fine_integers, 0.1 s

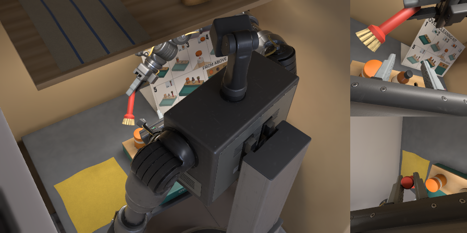R 515 -34 1095, 12 75 -65, 19 -66 -73, 21. L 400 -29 1046, 78 -52 -34, -39 -83 40, 56. Base. Camera -376 665 2306, 44 -46 -77, -72 -69 1
51484,-3420,109535,-22851,-1576,-2377,2090,40001,-2921,104611,21845,-1702,13399,5574,0,0,0

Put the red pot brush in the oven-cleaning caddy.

49984,-62,111580,-20812,-913,-870,985,40207,-997,106550,20089,740,14500,5574,10,0,0
